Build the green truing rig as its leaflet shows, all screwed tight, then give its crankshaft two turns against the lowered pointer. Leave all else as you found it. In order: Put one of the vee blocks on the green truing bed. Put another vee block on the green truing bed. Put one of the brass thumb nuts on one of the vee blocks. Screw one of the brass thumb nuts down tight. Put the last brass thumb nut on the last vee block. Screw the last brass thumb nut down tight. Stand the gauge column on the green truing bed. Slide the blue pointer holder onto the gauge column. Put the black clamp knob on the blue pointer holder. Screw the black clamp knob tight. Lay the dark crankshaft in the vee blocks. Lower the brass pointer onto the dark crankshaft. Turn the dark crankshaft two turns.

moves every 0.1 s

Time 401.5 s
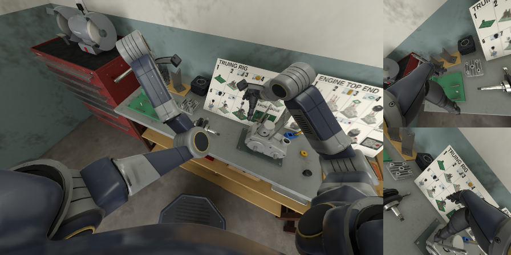C555 R558601348500600500510500599096t515488623i521606624m504606625r487607622l472604602e607591280 L468593370500600500490500401096t515512623i521394624m504394625r487393622l472396602e499589298

R499499499 L499499499
R499497499 L499497499
R499491499e500492500 L499492499e500492500
R499484499e500484500 L499484499e499484500
R499477499e500479501 L499477499e499479501
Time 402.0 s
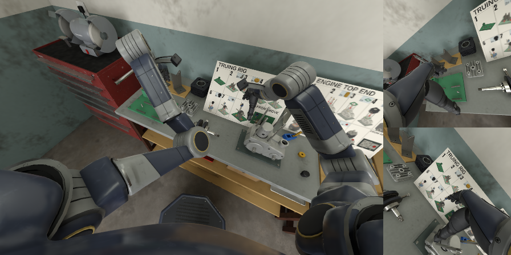C555 R558601348500600500510500599096t515488623i521606624m504606625r487607622l472604602e607592280 L468592370500600500490500401096t515512623i521394624m504394625r487393622l472396602e499590298

R499473499e500476503 L498473498e499476503
R499475499e500477502 L499476499e500477502
R499479499e499480501 L499479499e500479501
R499481499e499481500 L499481499e500481500
R499480499e500481500 L499480499e499480500
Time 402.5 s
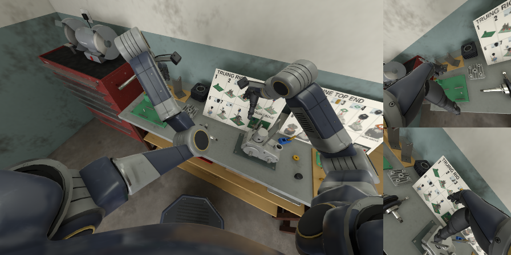C555 R558600348500600500510500599096t515488623i521606624m504606625r487607622l472604602e607591281 L468591370500600500490500401096t515512623i521394624m504394625r487393622l472396602e499589298

R499479499e500480500 L499479499e499480501
R499479499e500480500 L499479499e499480501
R499483499e500482498 L499484499e500482499
R499491499e500489497 L499492499e500489497
hold
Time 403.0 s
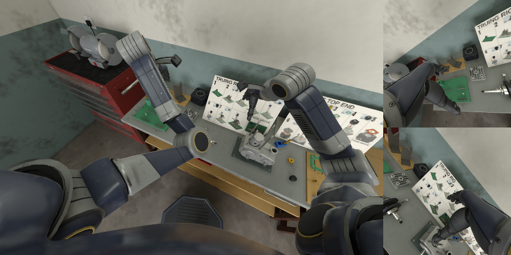C555 R558601348500600500510500599096t515488623i521606624m504606625r487607622l472604602e607592280 L468593370500600500490500401096t515512623i521394624m504394625r487393622l472396602e499590298

hold
R499499499 L499499499
hold
hold
L498498499
L496497500501499500500
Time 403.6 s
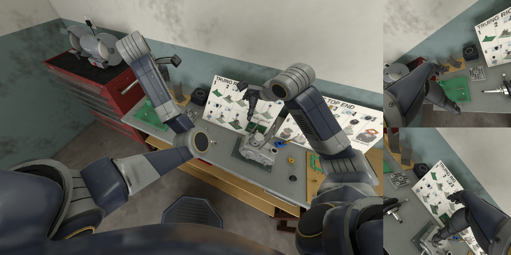C555 R558601348500600500510500599096t515488623i521606624m504606625r487607622l472604602e607591280 L468593370500600500490500401096t515512623i521394624m504394625r487393622l472396602e499589298

L492495502503499501500e494504504
L488492504504498501500e488507508
L484489505505497502500e485508510
L481486506506497503500e481509512
L478485506507497503500e476511513
